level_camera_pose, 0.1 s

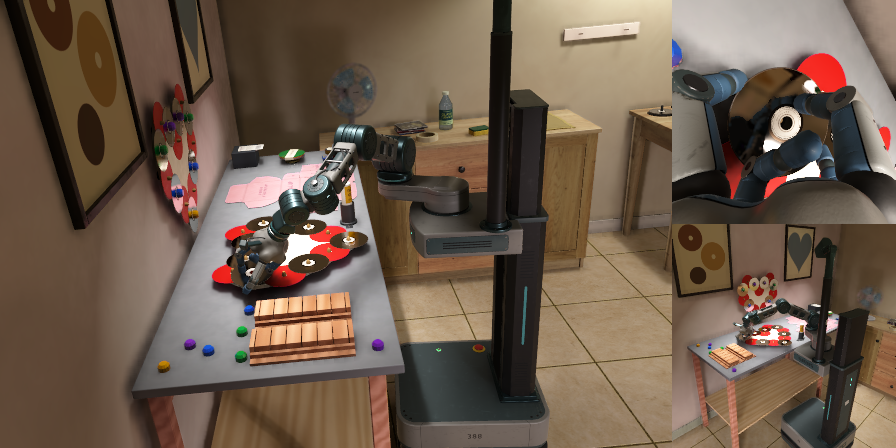R -297 750 1377, -55 81 22, 13 -18 97, 113, tips 0 -64 158, 28 0 158, 0 68 158, 24 0 98. Base. Camera 793, -4 41 91, 100 9 0
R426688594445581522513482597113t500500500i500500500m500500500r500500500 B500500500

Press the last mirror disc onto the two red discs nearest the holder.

R426690594445580523513481597098t500504500m500494500
